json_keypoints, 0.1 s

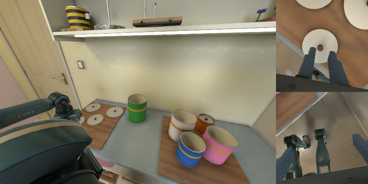R 361 -208 302, 0 0 -100, 0 -100 0, 110. L 148 595 81, 8 11 -99, 81 -58 0, 24. Base. Head 41 27. Camera 98 60 512, 67 58 -45, 66 -76 0
{"right": {"points": [360.6, -207.9, 422.5, 360.6, -142.9, 302.5, 360.7, -272.9, 302.5]}, "left": {"points": [138.8, 581.4, 200.2, 166.6, 582.2, 81.4, 130.4, 608.0, 81.4]}, "base": [0.0, 0.0, 0.000], "head": [0.714, 0.471]}

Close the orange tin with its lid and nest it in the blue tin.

{"right": {"points": [360.9, -207.9, 422.0, 360.8, -142.9, 302.0, 360.9, -272.9, 302.0]}, "left": {"points": [137.0, 582.0, 189.2, 164.6, 583.1, 70.3, 128.3, 608.7, 70.4]}, "head": [0.713, 0.471]}
